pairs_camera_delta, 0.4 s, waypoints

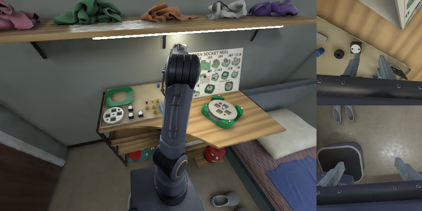R 420 574 104, 0 68 73, 20 72 -67, 110. L 115 -134 719, 0 68 73, 62 57 -54, 41. Base. Head 78 47. Camera 1309, 0 -68 -73

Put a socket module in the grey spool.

R: position x=+0 y=+0 z=+0 | L: position x=-25 y=-1 z=+41 rotation rx=+0.4 ry=-0.3 rz=-0.3 | base forward=+0 left=+0 turn_left=+0.0 | head pan=-0.1 tilt=+0.0
